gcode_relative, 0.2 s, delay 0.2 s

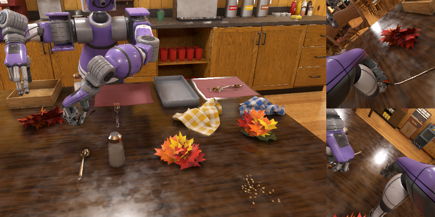R 497 -298 950, 0 0 -100, 100 0 0, 96, tips 15 -12 123, 23 106 124, 6 106 125, -10 40 66. L 565 -147 817, 0 0 -100, 22 97 0, 0, tips 15 -39 123, 23 -51 125, 7 -54 124, -10 -43 56. Base. Camera 1417 -97 1258, -86 27 -44, 30 95 0

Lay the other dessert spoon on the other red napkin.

T2 G91 G1 X-19.1 Y11.1 Z13.6 A0.0 B-0.1 C-4.0 S0.0
